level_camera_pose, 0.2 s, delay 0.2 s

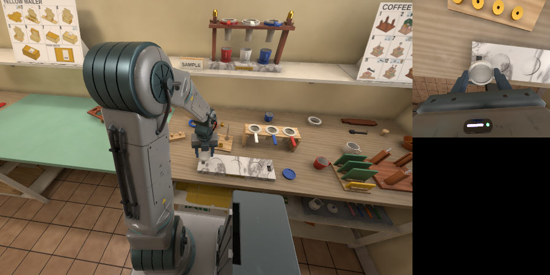R -7 576 449, 0 100 0, 100 0 7, 57. Base. Head -83 46. Camera 1533, 0 72 70, 100 0 0
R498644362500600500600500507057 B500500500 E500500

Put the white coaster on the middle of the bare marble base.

R522642359500600500600500494048
